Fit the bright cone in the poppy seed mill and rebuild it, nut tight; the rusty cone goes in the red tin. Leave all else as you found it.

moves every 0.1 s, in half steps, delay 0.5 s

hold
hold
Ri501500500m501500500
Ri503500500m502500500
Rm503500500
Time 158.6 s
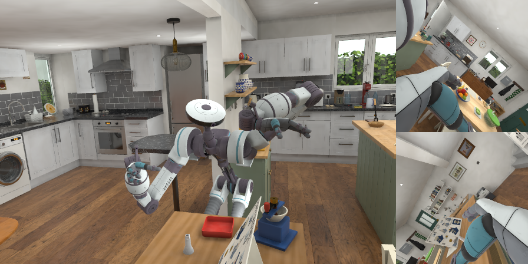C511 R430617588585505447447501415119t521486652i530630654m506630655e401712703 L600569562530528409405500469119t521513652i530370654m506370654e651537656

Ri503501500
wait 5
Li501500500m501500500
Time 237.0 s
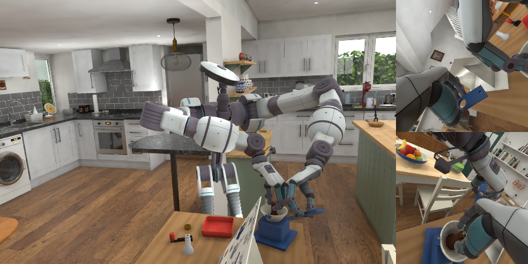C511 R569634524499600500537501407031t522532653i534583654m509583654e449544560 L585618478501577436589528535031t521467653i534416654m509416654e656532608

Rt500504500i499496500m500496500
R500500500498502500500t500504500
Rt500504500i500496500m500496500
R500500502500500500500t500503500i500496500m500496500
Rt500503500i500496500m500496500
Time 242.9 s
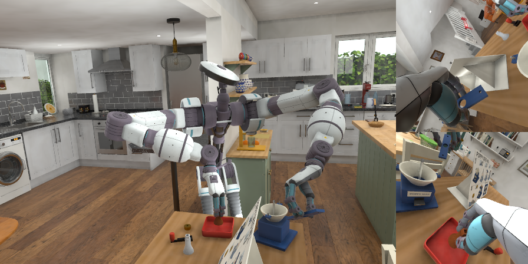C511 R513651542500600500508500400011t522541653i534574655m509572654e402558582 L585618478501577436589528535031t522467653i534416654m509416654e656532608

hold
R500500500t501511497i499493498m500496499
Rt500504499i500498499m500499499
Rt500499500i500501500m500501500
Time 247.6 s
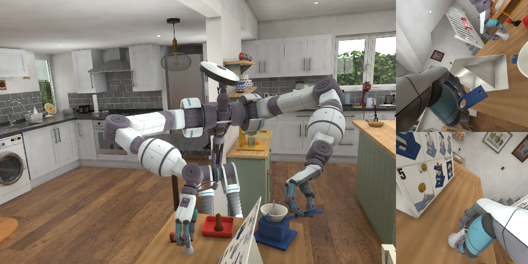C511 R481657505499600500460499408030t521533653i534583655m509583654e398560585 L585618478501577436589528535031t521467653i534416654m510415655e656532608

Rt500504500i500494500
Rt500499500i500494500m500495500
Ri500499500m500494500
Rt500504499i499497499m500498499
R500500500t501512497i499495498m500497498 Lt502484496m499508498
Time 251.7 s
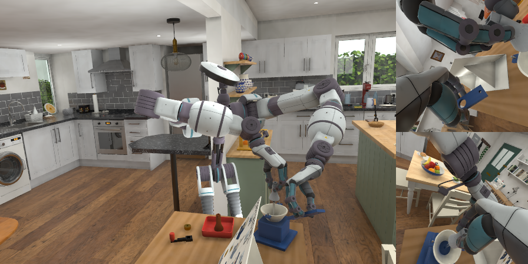C511 R570614525499600499559500419010t521542653i534574655m508573654e443530565 L584618478501577436589528535031t522467653i534416654m509416655e656532608

R496512501
R500508500
hold
hold
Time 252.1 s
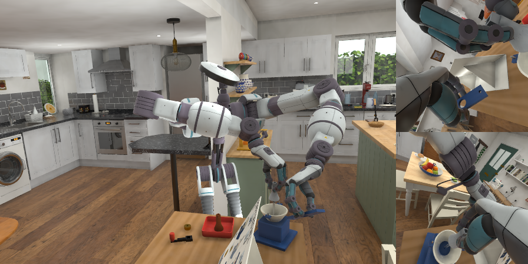C511 R569615525503600497555496417010t521542653i534574655m508573654e441532566 L585618478501577436589528535031t522467653i534416654m509416655e656532608

hold
hold
hold
R498506502498500500500
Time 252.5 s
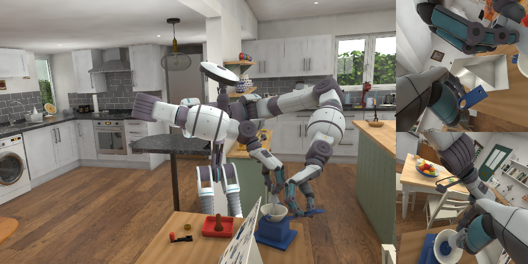C511 R569617525505600497554495416010t521542653i534574655m508573654e440533565 L585618478501577436589528535031t522467653i534416654m509416655e656532608

R500518502
R500534502
R498552502500500502500
R498564500e511530489
R500558498e509526491
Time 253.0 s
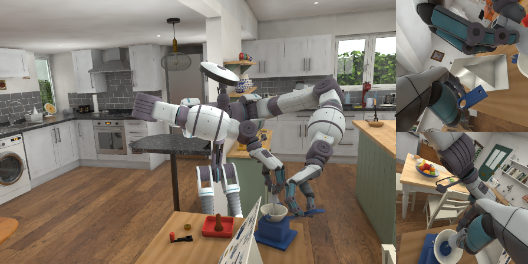C511 R569617525505600497554494416010t521542653i534574655m508573654e440534565 L585618478501577436589528535031t522467653i534416654m509416655e656532608

R500542500t503514495i497487495e509522493
R498534502e503522494
R498524502e502516496
R498518502e500512498
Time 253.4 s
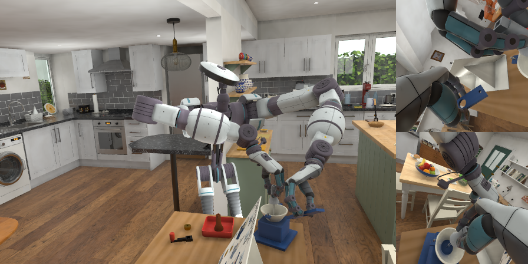C511 R569624525504600496554494416010t521543653i534574655m508573654e441539563 L584618478501577436589528535031t522467653i534416654m509416655e656532608

R500514500e500508498
hold
Rt502515496m501496499
R498494502
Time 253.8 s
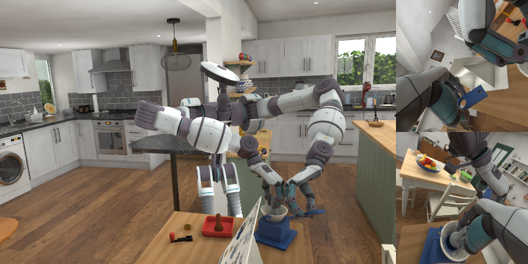C511 R569633525504600496554494416010t521542653i534574655m508572654e443543562 L585618478501577436589528535031t522467653i534416654m509416655e656532608

hold
R500504502
R500510502
R500512502
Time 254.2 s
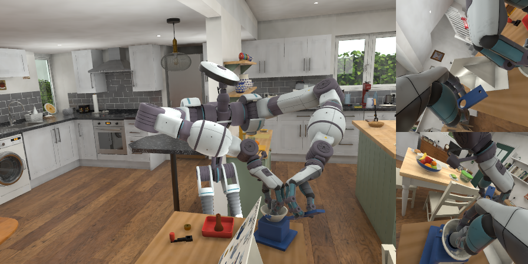C511 R569636525504600496554494416010t521542653i534574655m508572654e443544562 L585619478501577436589528535031t522467653i534416654m509416655e656532608

R500508500
hold
R498500502
hold
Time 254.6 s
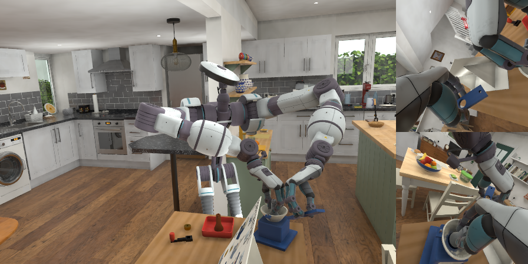C511 R569637525504600496554494416011t521542653i534574655m509573654e443545562 L585618478501577436589528535031t522467653i534416654m509416655e656532608

hold
R500500500498502504500
R500502500497506508500
hold
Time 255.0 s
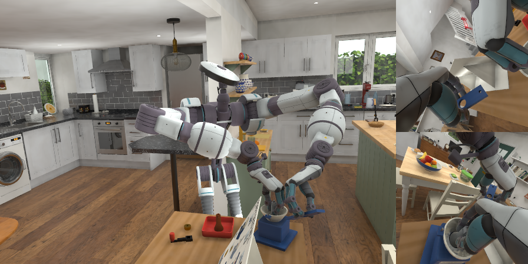C511 R569638525504600496554494416011t521542653i534574655m509573654e443546562 L585618478501577436589528535031t522467653i534416654m509416655e656532608

R500502500499502504500
R498502500500500502500
hold
R498504500t502511497i498491497m500497499
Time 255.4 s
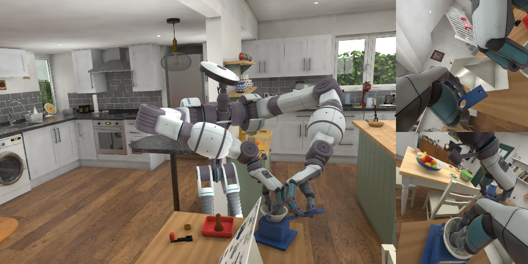C511 R569638525501600494553494415011t521542653i534574655m509573654e445545561 L585618478501577436589528535031t522467653i534416654m509416655e656532608

Rt501504499i499497499m500499499
Rt500499500i500501500m500501500
hold
Rt500499500m500501500
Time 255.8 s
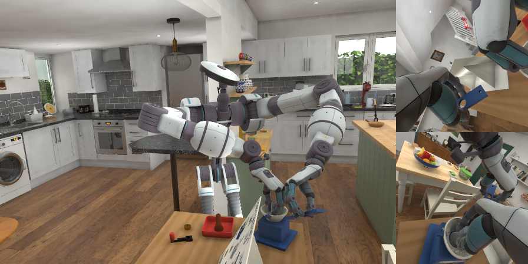C511 R569638525500600494552495415011t521542653i534574655m509573654e446545561 L585618478501577436589528535031t522467653i534416654m509416655e656532608

Rt500499500i499500500m500501500 Lt500484497m500508497
Rt500497500i499502500m500503500
Rt500493500i499507499m500508500
R500498500t501492500i500509499m500508500
R500494500t501495500i500506499
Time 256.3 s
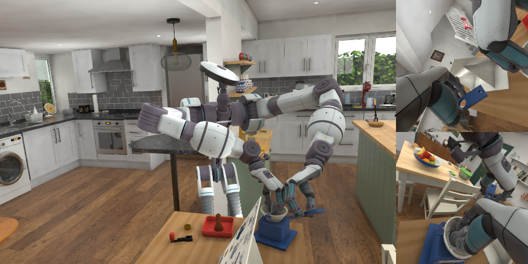C511 R569639525500600494552495415015t521540653i534576655m509574654e446545561 L585618478501577436589528535031t522467653i534416654m509416655e656532608

R500488500i500502500
R500478500i500499500
R500468500
R500460502
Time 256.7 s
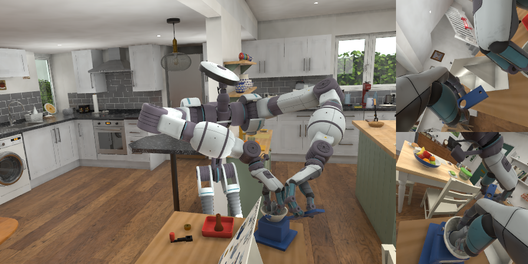C511 R569639525500600494552495415027t521534653i533582654m509581654e446545561 L585618478501577436589528535031t521467654i534416654m509416655e656532608

R500454502e497468508
R502446500e497460510
R498444502
R473452505499506494500 L500498500
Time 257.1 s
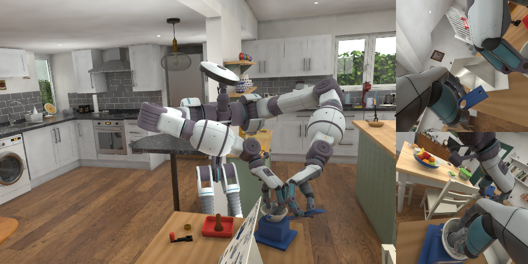C511 R569634524500600494552495415031t521532653i533584654m509583654e445543561 L585618478501577436589528535031t521467654i534416654m510416655e656532608

R448466510500514488500 L498502502500498500500
R442480509500514488500 L494500501501488510500
R453490508499510490500 L492496501499478520500
R465498508499510492500 L502498500499472524500e565642528
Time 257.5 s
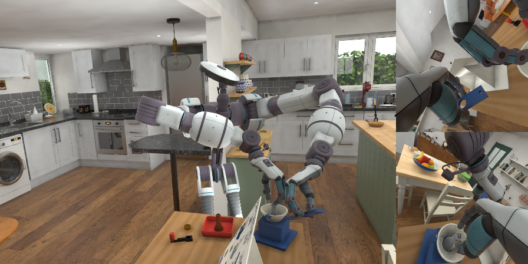C511 R568622525500600494552494415031t521532653i533584654m509583654e444535564 L585618478501577436589528535031t521467654i534416654m510416655e656531608

R469498506499510492500 L510496499499470524500
R465498506499510492500e457508519 L508494499497470524500e535624527
R447496507500512488500e444512527 L501496504497474522500e520600521
R418492514498520482500e414528545 L495494509500480516500
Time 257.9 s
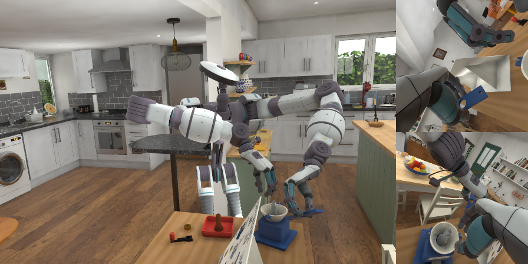C511 R558618526508599493543490411031t521532653i533584654m509583654e430537568 L583618478501577436584534543031t521468654i534416654m510416655e662543610

R395492519497526475500e391540565 L492496517502484512500t501483495
R388494522497528473500 L487496525506480513500
R391492520497528475500 L488492529508474515500
R393494521497528475500 L489494535512472518500
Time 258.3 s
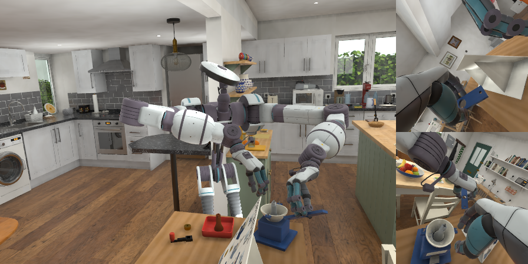C511 R548617528516598490533485407031t521532653i533584654m509583654e420539573 L585618478501578437564548560031t521468654i534417654m510416655e670567615

R395496521497526475500e402542602 L489496535512470518500
R401496520497526475500e414536602 L487494535512470518500e496518499
R413496517499522480500e432532592 L485496536514470518500e493512495
R434498514498516486500e452524573 L487496537514468518500e491510493
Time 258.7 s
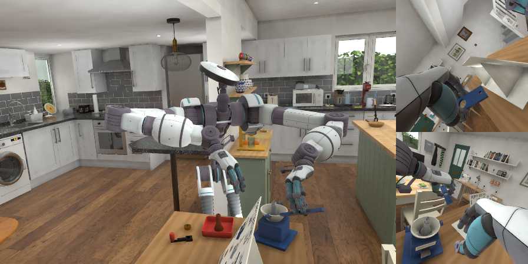C511 R527615531530594484512479403031t521532653i533584654m509583654e395549589 L583618483503581441550550571031t521467653i534416654m510416655e672576618

R459498507499512490500 L487498535514468516500e487508488
R482498502 L487500535514468514500e484506484
L487500535514468514500e482504480
L487500535515468512500e481502477
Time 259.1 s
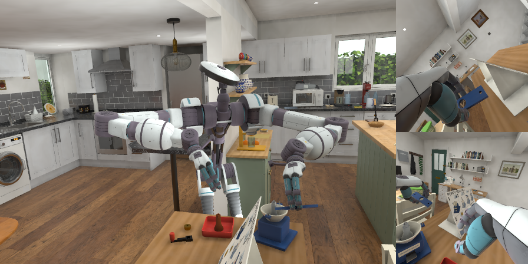C511 R506614535543587475490477403031t521532653i533584654m509583654e377558611 L581617491503586450525548584031t521468653i534417654m510416655e671581618

R500500500 L486500534517466512500e475500475
L486498534517466510500e471498472
L485502536517468508500t503483496e470498470
L485504536519468507500e468500468
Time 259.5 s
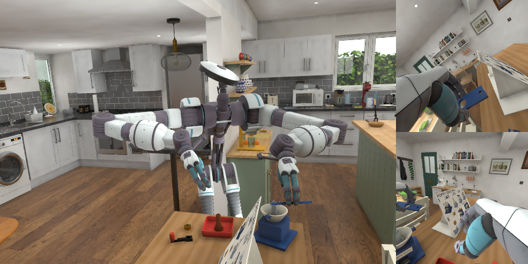C511 R501613536545585472484477404031t521532653i533584654m509583654e373560617 L578617499502591459498541591031t521468653i534417654m510416655e669583616

L486502534519466507500e466488465
L486502532519466507500e466478465
L488502533520466505500e464486467
L487502535520466505500e462496469
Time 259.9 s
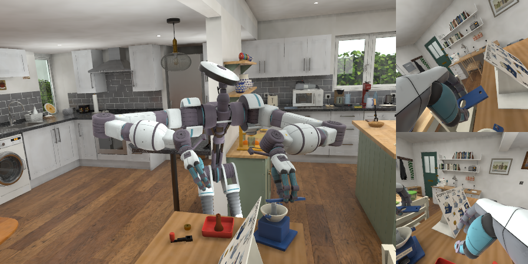C511 R501614536545585472484477404031t521532653i533584654m509583654e373560617 L576618508502596472469527591031t521468653i534416654m510416655e664584611

L487504535520468505500e465496471
L488506533520470505500e469482474
L490510527516472504500e477468477
L492520517512482502500e486466484
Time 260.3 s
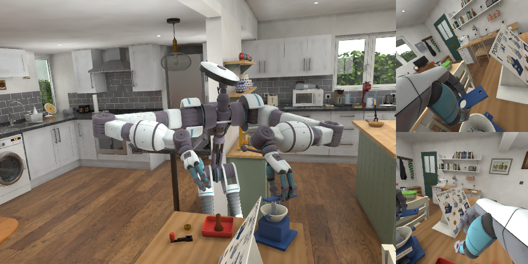C511 R501613536545585472484477404031t521532653i533584654m509583654e373560617 L573619515502599484448515584031t522468653i534416654m510416654e657582605

L495528509508490501500e493476491
L499514504e498486498
Le500494500
hold
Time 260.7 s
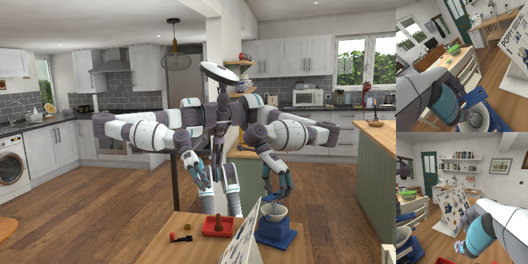C511 R501613535545585472484477404031t521532653i533584654m509583654e373560617 L571620522499600496429503570031t522468653i534416654m510416654e651579600

hold
L500506500502488496500e487484488
L500514500505480495500e476470481
L498520500502484496500e484466486
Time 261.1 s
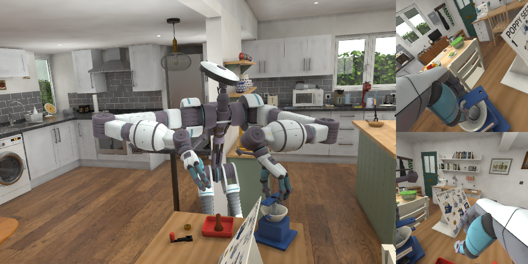C511 R501613536545585472484477404031t521532653i533584654m509583654e373560617 L570625524499600499426500567031t522468653i534416654m510416654e651577599

L498522500e493468493
L502516500e500482498
L502502500e502492500
hold
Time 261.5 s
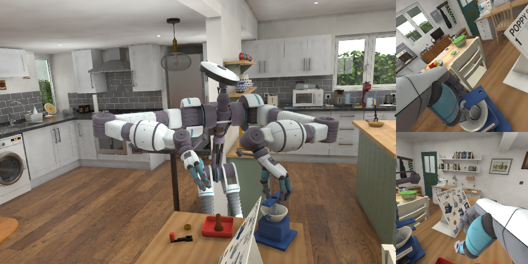C511 R501613536545585472484477404031t521532653i533584654m509583654e373560617 L571626524501600501421500561031t522468653i534416654m510416654e648574597

hold
hold
hold
hold
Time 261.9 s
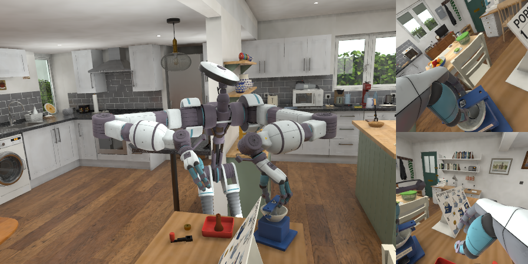C511 R501614536545585472484477404031t521532653i533584654m509583654e373560617 L571630524501600501419501559031t522468653i534416654m510416654e647569596

hold
L498498502
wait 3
L500502500500500502500e504492502
L500508500e500486500
L500514500e496484498
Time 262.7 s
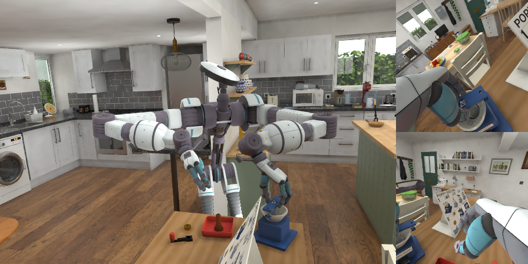C511 R501613536545585472484477404031t521532653i533584654m509583654e373560617 L571630524501600501419501559031t522468653i534416654m510416654e647569596

L500518500e498488498
L500518500e498498500
L500518502e498506500
L500510500e498504500
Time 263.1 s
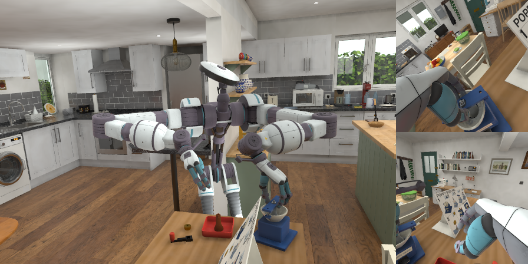C511 R501613536545585472484477404031t521532653i533584654m509583654e373560617 L570631524501600501419500559031t522468653i534416654m510416654e647568596

L500504500
hold
hold
R487512494501498506500 L500502500t501487497i499506498m499506498
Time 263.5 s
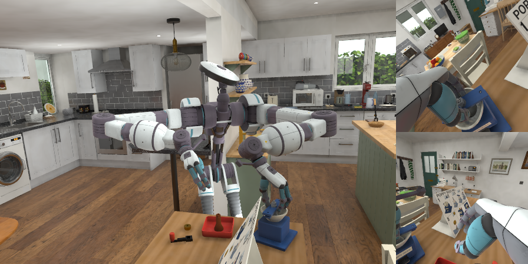C511 R501613535545585472484477404031t521532653i533584654m509583654e373559617 L570635524501600501419500559031t522468653i534416654m510416654e647567596

R471526490502496512500 Lt500496499i500502499m500502499
R452542484504494519500 Lt500501500i500499500m500499500
R438554480505490523500
R431564475507488527500 Lt500501500i500499500m500499500
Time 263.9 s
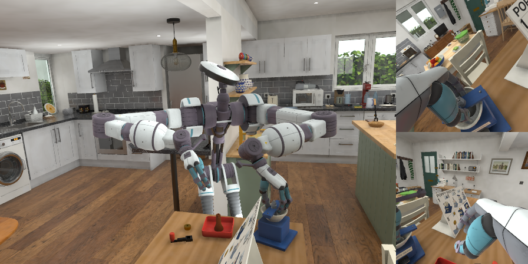C511 R501613536545585472484477404031t521532653i533584654m509583654e373560617 L570636524501600501419500559031t522467653i534416654m510416654e647568596

R427570474510488530500 Li500499500m500499500
R429574475514488530500 Lt500503500i500497500m500497500
R431574473517488528500 L500500500t500507500i500494500m500494500
R435574474517488528500e508494483 L500494500t500505500i500495500m500495500
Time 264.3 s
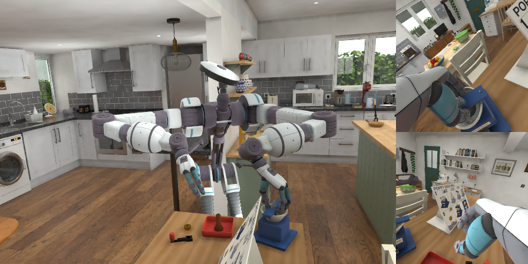C511 R491622532535591476491478403031t521532653i533584654m509583654e370561621 L570636524500600501419500559034t522469653i534415654m509415654e647568596

R441570476517490526500 L500488500i500498500m500498500
R454552482514492520500 L500478500
R469534488510494513500 L500468500
R484516496 L500460502e500472500
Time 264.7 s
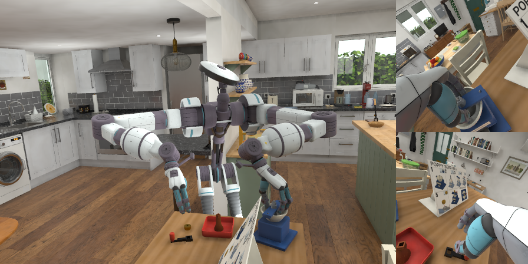C511 R474639527516598488505487401031t521532653i533584654m509583654e370563623 L570636524501600501419500559040t522472653i534411654m509411655e647568596

R496506499501500504500 L502456500e498450500
L502448500e498436502
R500500500500500500500 L504446501e501448504
L516454502499508496500e516464514
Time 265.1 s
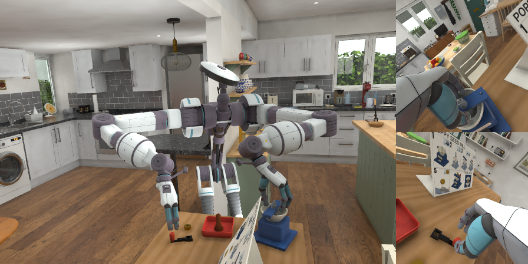C511 R463651524501600499513499401031t521532653i533584654m509583654e372562619 L570631524500600500419500559045t522475653i534409654m509409655e647566596

L536468505495518491500e535474527
L554480507491526489500e553478541
L565494512490530487500e562486550
L569494511488532486500e567486559
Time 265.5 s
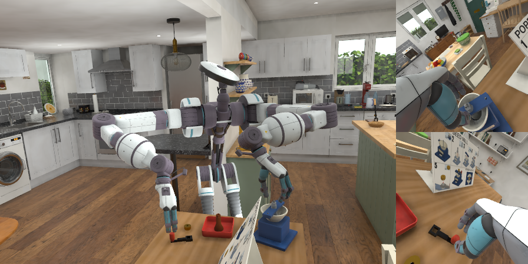C511 R463652524500600500513500401031t521532653i533584654m509583654e372562618 L571620524501600500419500559045t522475653i534409654m509409655e647555596

L567498511488534486500e572498566
L567500511488534486500e575516572
L567498513488534486500e571518576
L569496511488532486500e568508581
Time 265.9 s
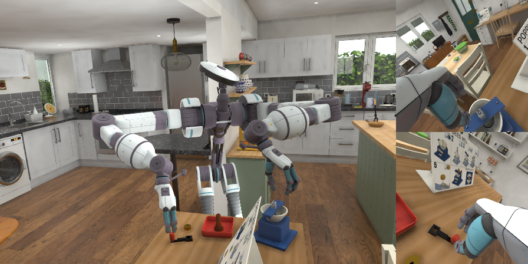C511 R463652523500600500513500401031t521532653i533584654m509583654e372562618 L583616525510599492434512574045t522475653i534409654m509409655e657550604

L571500513488532486500e565506587
L569498511486534486500e563504593
L569500511488534486500
L571498511488534486500
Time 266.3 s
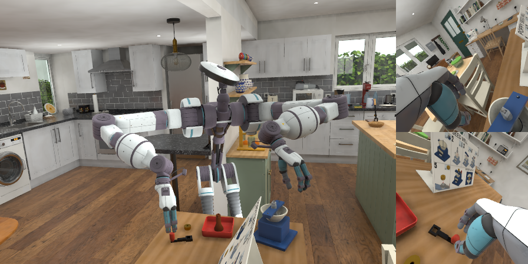C511 R462652523500600500513500401031t521532653i533584654m509583654e372562619 L596615527517597482454524586045t522475653i534409654m509409655e673551619

L571498511488534486500
L571500511488532486500
L571500511487532488500e537514604
R500500500 L569500511487532488500
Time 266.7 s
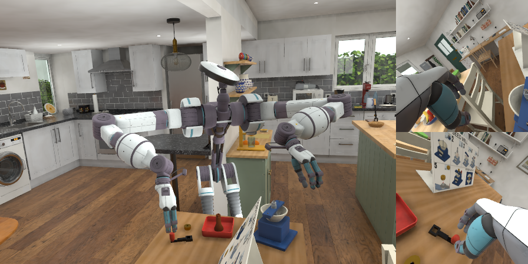C511 R462652524500600500513500401031t521532653i533584654m509583654e372562618 L612614529522592468480536591045t522475653i534409654m509409655e686553638

L563498508489530489500
L550500506493524493500
L536500503495516495500
L518502500496508498500
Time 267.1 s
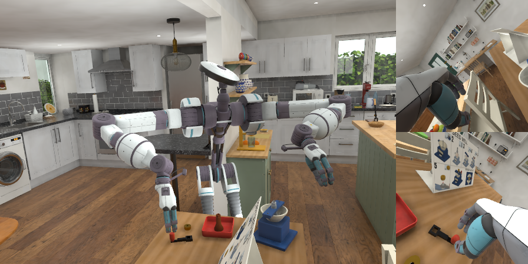C511 R463652524500600500513500401031t521532653i533584654m509583654e372562618 L627614531523586455507545589045t522475653i534409654m509409655e696556661

hold
L500500500
hold
hold
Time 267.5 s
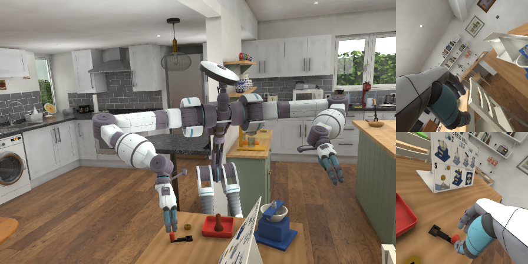C511 R463651524500600500513500401031t521532653i533584654m509583654e372561618 L638613533520582446526549583045t522475653i534409654m509409655e699559675

hold
L502500498
hold
hold
hold
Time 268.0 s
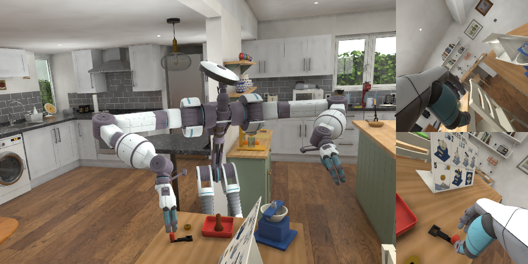C511 R463652524500600500513500401031t521532653i533584654m509583654e372561618 L638613533519581445527549583045t522475653i534409654m509409655e700559676

R500512500
R500524498
R500534498498498500500
R500538498
R500534500
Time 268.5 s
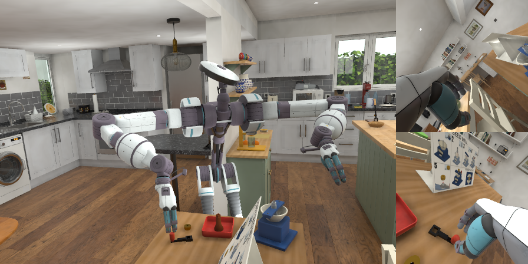C511 R463652524500600500513500401031t521532653i533584654m509583654e372561618 L639613532519581445527549583045t522475653i534409654m509409655e700559676

R500524500
R500512500
hold
hold
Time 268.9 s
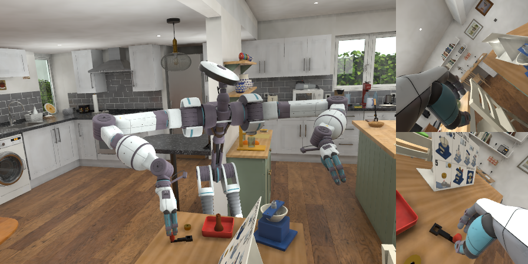C511 R463657523500600499514499401031t521532653i533584654m509583654e373563617 L639613532519581445527549583045t522475653i534409654m509409655e700559676

hold
Rt500501500m500498500
Rt500505500i500496500m500495500
Rm500495500
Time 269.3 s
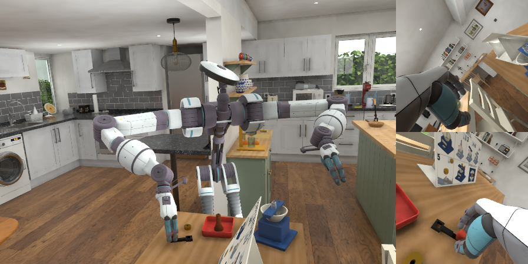C511 R463662523500600499514499401031t521532653i533584654m509583654e373564616 L639613532519581445527549583045t522475653i534409654m509409655e700559676

Rt500504500i500496500m500495500
Rt500504500i500496500m500495500
Ri500496500m500495500
Rt500504500i500496500m500495500
Rt500499500i500496500m500499500
Ri500496500
